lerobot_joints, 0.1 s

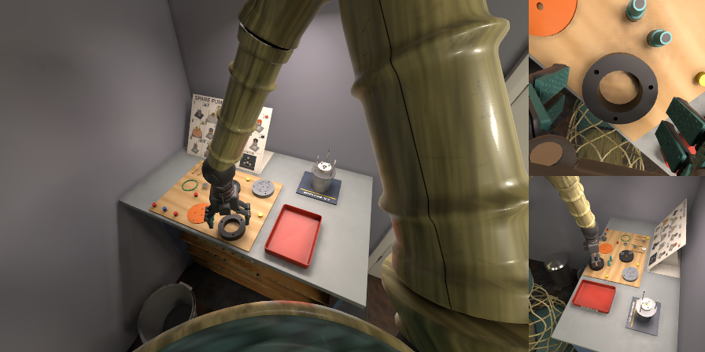R joints 142 -4 28 125 -38 -24 67, 546 7 945, 0 0 -100, -12 -99 0, 105. Torso joints 667. Base. Head -13 43. Camera 131 -19 1521, 71 -16 -68, -23 -97 0
{"j1.pos": 142.1, "j2.pos": -3.7, "j3.pos": 28.0, "j4.pos": 124.9, "j5.pos": -37.7, "j6.pos": -23.7, "j7.pos": 66.8, "grip.pos": 94, "t1.pos": 667.1, "forward.pos": 0.0, "left.pos": 0.0, "turn_left.pos": 0.0, "pan.pos": -13.0, "tilt.pos": 42.9}

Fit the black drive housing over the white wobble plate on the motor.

{"j1.pos": 140.9, "j2.pos": -4.1, "j3.pos": 27.3, "j4.pos": 124.8, "j5.pos": -39.2, "j6.pos": -22.7, "j7.pos": 65.1, "grip.pos": 94, "t1.pos": 667.0, "forward.pos": 0.0, "left.pos": 0.0, "turn_left.pos": 0.0, "pan.pos": -13.0, "tilt.pos": 42.9}
